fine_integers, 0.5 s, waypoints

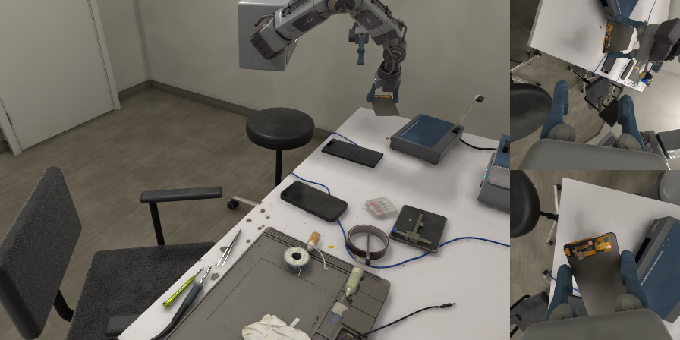R 398 -123 114, -2 27 -96, 99 12 2, 70. L 316 25 201, 6 -71 -71, -8 -71 70, 72. Base. Camera 265 -1338 629, -19 80 -57, 97 23 -1
39778,-12292,11434,-19381,-21989,-2876,7021,31581,2530,20080,23560,-597,1130,7200,0,0,0

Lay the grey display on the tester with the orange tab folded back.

52307,-15041,10548,-24381,-16817,-3563,6509,31576,2545,20087,23560,-597,1130,7200,3,9,0
